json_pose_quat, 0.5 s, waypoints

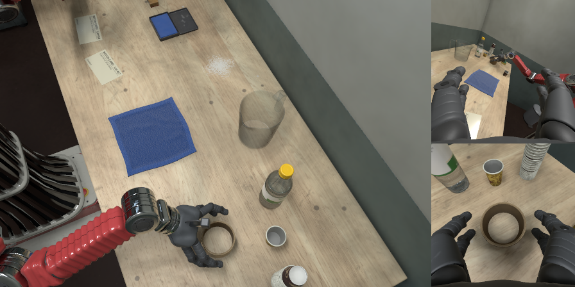R 589 -609 50, 58 -36 -73, -53 -85 0, 109, tips 18 -63 147, 18 63 147, -18 63 147, -18 -63 147. L 489 77 293, 11 -99 -11, -89 -14 43, 126, tips 18 74 147, 18 -74 147, -18 -74 147, -18 74 147. Camera 488 -751 924, 22 39 -90, 90 -43 4
{"right": {"position": [0.589, -0.609, 0.050], "rotation": [0.100, 0.895, -0.256, 0.352], "gripper": 0.109, "thumb": [0.018, -0.063, 0.147], "index": [0.018, 0.063, 0.147], "middle": [-0.018, 0.063, 0.147], "ring": [-0.018, -0.063, 0.147]}, "left": {"position": [0.489, 0.077, 0.293], "rotation": [0.546, 0.651, -0.359, 0.386], "gripper": 0.126, "thumb": [0.018, 0.074, 0.147], "index": [0.018, -0.074, 0.147], "middle": [-0.018, -0.074, 0.147], "ring": [-0.018, 0.074, 0.147]}}

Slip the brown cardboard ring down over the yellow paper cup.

{"right": {"position": [0.591, -0.611, 0.035], "rotation": [0.100, 0.894, -0.256, 0.353]}, "left": {"rotation": [0.546, 0.650, -0.360, 0.386]}}
